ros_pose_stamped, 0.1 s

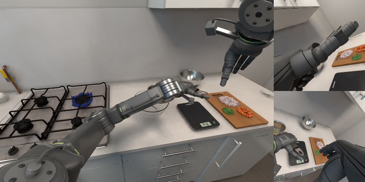R 538 25 399, 0 0 -100, 100 0 0, 81, tips 13 -10 103, 18 89 104, 3 90 105, -11 90 102, -24 88 86. L 663 116 206, 44 -22 -87, -88 5 -46, 1, tips 103 -20 34, 17 -34 55, 4 -32 56, -7 -27 56, -16 -24 63. Camera 128 52 568, 67 47 -57, 57 -82 0
right_pose: {position: {x: 0.5376, y: 0.0246, z: 0.3992}, orientation: {x: -0.707, y: -0.707, z: 0.002, w: 0.000}}
right_gripper: {position: 0.0806}
right_thumb: {thumb_x: 0.0125, thumb_y: -0.0103, thumb_z: 0.1033}
right_index: {index_x: 0.0178, index_y: 0.0890, index_z: 0.1043}
right_middle: {middle_x: 0.0033, middle_y: 0.0896, middle_z: 0.1053}
right_ring: {ring_x: -0.0106, ring_y: 0.0899, ring_z: 0.1022}
right_little: {little_x: -0.0237, little_y: 0.0878, little_z: 0.0858}
left_pose: {position: {x: 0.6630, y: 0.1163, z: 0.2063}, orientation: {x: -0.646, y: 0.719, z: -0.237, w: 0.096}}
left_gripper: {position: 0.0011}
left_thumb: {thumb_x: 0.1031, thumb_y: -0.0195, thumb_z: 0.0339}
left_index: {index_x: 0.0169, index_y: -0.0342, index_z: 0.0548}
left_middle: {middle_x: 0.0042, middle_y: -0.0322, middle_z: 0.0560}
left_ring: {ring_x: -0.0071, ring_y: -0.0267, ring_z: 0.0558}
left_little: {little_x: -0.0164, little_y: -0.0240, little_z: 0.0630}

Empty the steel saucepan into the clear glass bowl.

right_pose: {position: {x: 0.5368, y: 0.0244, z: 0.3996}, orientation: {x: -0.707, y: -0.707, z: 0.001, w: 0.000}}
left_pose: {position: {x: 0.6621, y: 0.1166, z: 0.2085}, orientation: {x: -0.645, y: 0.722, z: -0.227, w: 0.105}}
left_gripper: {position: 0.0031}
left_thumb: {thumb_x: 0.1031, thumb_y: -0.0192, thumb_z: 0.0340}
left_index: {index_x: 0.0169, index_y: -0.0361, index_z: 0.0496}
left_middle: {middle_x: 0.0041, middle_y: -0.0339, middle_z: 0.0490}
left_ring: {ring_x: -0.0079, ring_y: -0.0294, ring_z: 0.0500}
